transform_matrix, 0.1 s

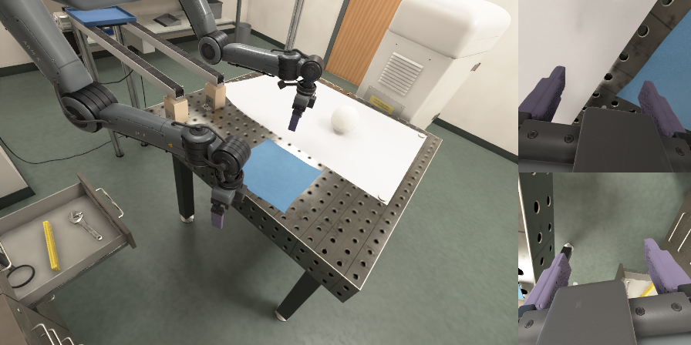R 534 -198 842, 0 0 -100, 8 -100 0, 94. L 577 268 894, 0 0 -100, 8 -100 0, 94. Base. Camera 701 -565 1425, -18 68 -72, 90 41 16
right matrix: 0.997 0.078 0.000 0.534 0.078 -0.997 -0.001 -0.198 0.000 0.001 -1.000 0.842; gripper: 0.094
left matrix: 0.997 0.077 -0.001 0.577 0.077 -0.997 0.000 0.268 -0.001 0.000 -1.000 0.894; gripper: 0.094
base: 0.000 0.000 0.000

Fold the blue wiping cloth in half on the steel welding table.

right matrix: 0.974 0.225 0.000 0.538 0.225 -0.974 -0.001 -0.180 0.000 0.001 -1.000 0.850; gripper: 0.084
left matrix: 0.974 0.226 -0.001 0.583 0.226 -0.974 0.000 0.257 -0.001 0.000 -1.000 0.896; gripper: 0.084
